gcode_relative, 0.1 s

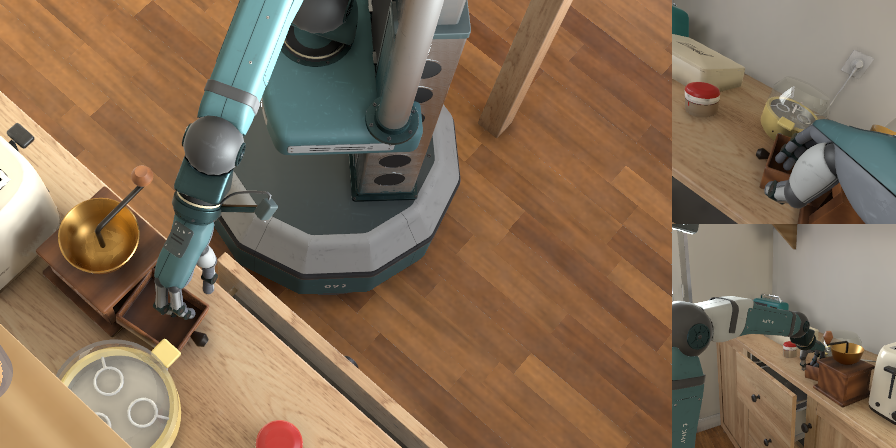R 262 526 895, -17 26 -95, 69 72 7, 28, tips 15 26 124, 21 68 125, 4 69 125. Camera 202 972 2379, -9 -34 -93, -100 6 7

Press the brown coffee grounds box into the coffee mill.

G91 G1 X0.3 Y-0.1 Z-1.3 A0.0 B0.0 C0.0 S28.2
